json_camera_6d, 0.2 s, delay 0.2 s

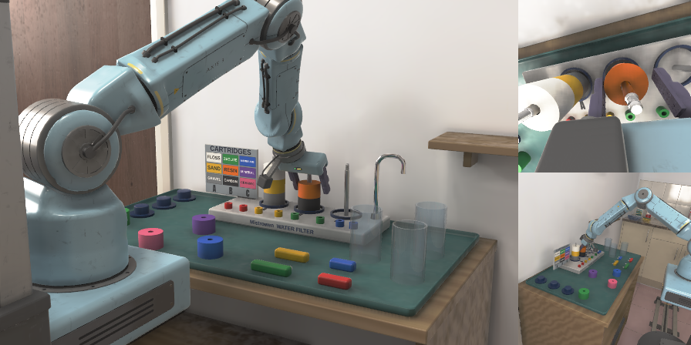R 90 27 1504, 26 75 61, 86 11 -50, 61. Base. Camera 445, 0 -98 -22
{"arm": {"position": [0.090, 0.027, 1.504], "rotation": [0.443, -0.654, 0.613, 0.857, 0.111, -0.502], "gripper": 0.061}, "base": [0.000, 0.000, 0.000]}

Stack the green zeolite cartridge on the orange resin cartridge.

{"arm": {"position": [0.085, 0.025, 1.502], "rotation": [0.444, -0.654, 0.613, 0.857, 0.109, -0.504], "gripper": 0.061}, "base": [0.000, 0.000, 0.000]}
